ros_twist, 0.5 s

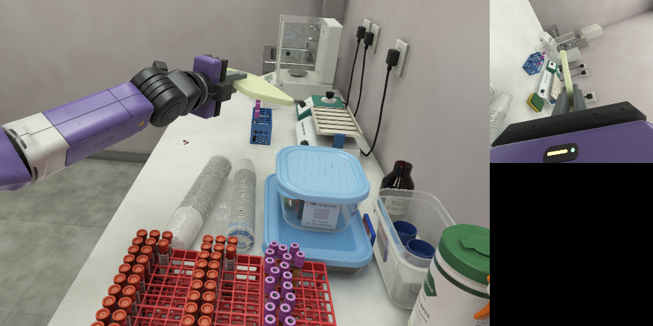R 638 219 276, 45 89 -11, 11 6 99, 10. Camera 682 -600 510, -2 88 -47, 100 6 6

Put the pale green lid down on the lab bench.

twist: {linear: {x: -0.168, y: 0.146, z: -0.068}, angular: {x: 0.09, y: -0.21, z: -0.09}}
gripper: {position: 0.000}
